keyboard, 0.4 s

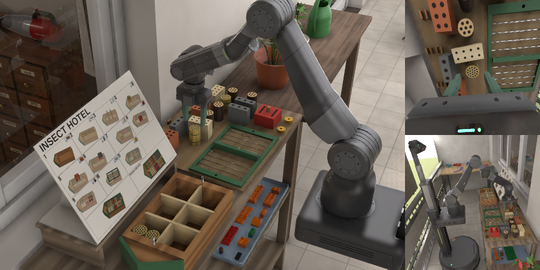R -30 1047 1568, 0 100 0, 87 0 -49, 54. Base. Camera 1995, 0 58 82, 100 0 0

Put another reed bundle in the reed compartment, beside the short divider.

> f14
